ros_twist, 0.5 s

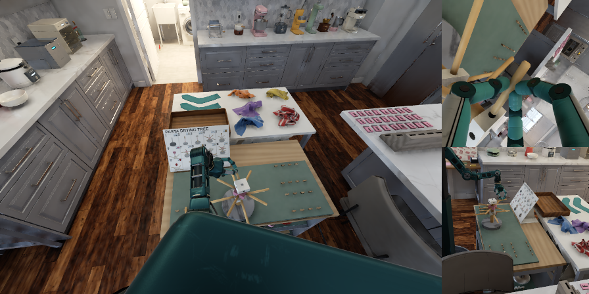R 94 -522 271, -74 -44 -50, -43 -27 86, 7, tips 0 -18 151, 8 4 147, -7 4 148. Base. Head -75 50. Camera 50 -75 975, 16 -62 -77, -97 -25 0

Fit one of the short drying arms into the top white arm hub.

twist: {linear: {x: -0.008, y: 0.013, z: -0.001}, angular: {x: 0.00, y: 0.00, z: 0.00}}
gripper: {position: 0.000}
thumb: {thumb_x: 0.000, thumb_y: 0.000, thumb_z: 0.000}
index: {index_x: 0.000, index_y: 0.000, index_z: 0.000}
middle: {middle_x: 0.000, middle_y: 0.000, middle_z: 0.000}
cmd_vel: {linear: {x: 0.000, y: 0.000}, angular: {z: 0.000}}
head: {pan: 0.00, tilt: 0.00}
